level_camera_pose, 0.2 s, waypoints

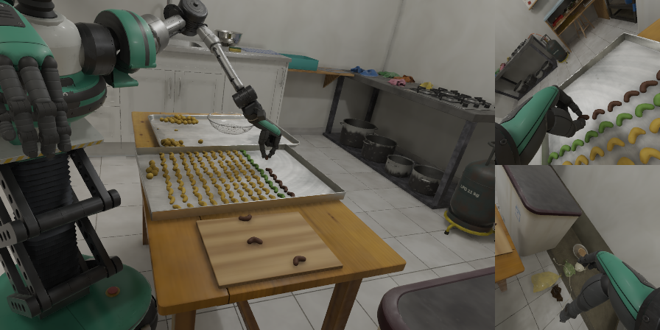R -231 153 373, 0 100 0, 77 0 -64, 96, tips 15 -12 123, 21 106 124, 4 106 125, -13 107 122, -28 104 102. L 125 432 1061, 0 100 1, -93 0 -37, 0, tips 16 -37 125, 16 -57 126, 7 -44 68, -10 -41 60, -21 -40 55. Base. Camera 490, 5 41 91, 99 -13 0
R442538343500600500577500436096t500500500i500500500m500500500r500500500l500500500 L531608515500600501407500463000t500500500i500500500m500500500r500500500l500500500 B500500500

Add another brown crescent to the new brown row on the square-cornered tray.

L532617519500600501406501465000t500498499i500502499m500500499
